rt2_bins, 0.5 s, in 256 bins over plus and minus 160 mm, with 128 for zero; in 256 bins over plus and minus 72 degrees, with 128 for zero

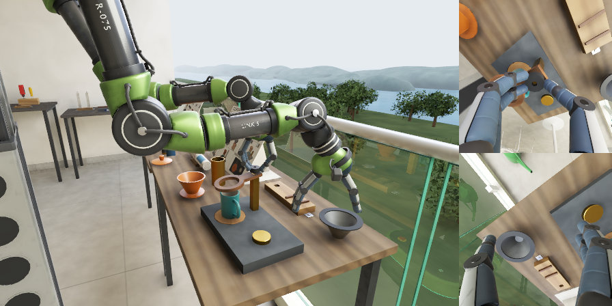R 518 -411 139, 0 1 -100, -74 68 1, 126, tips 0 -75 146, 12 74 146, -12 74 146. L 496 -175 178, -6 8 -99, 61 -78 -11, 23, tips 0 21 145, 12 -19 147, -12 -19 146. Base. Camera -18 -744 471, 56 77 -31, 80 -59 -1

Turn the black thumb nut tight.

0 128 128 128 128 128 128 0 128 128 128 128 128 128 128 128 128 128 129 127 129 128 42 239 128 128 128 128 128 128 128 128 128 128 128 128
